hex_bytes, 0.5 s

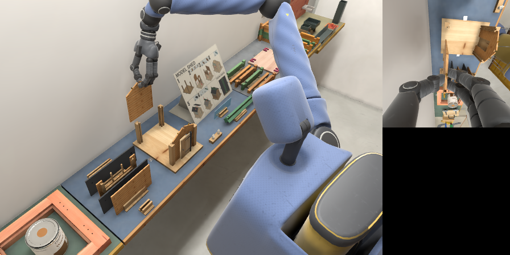R -189 730 997, -18 93 -31, 79 -4 -61, 0, tips 0 -12 176, 15 9 178, -15 9 178. Base. Camera 1066, 1 70 71, 100 -2 0

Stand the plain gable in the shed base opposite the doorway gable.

9E380E832800800800FFF800800800800800800800800800800800800
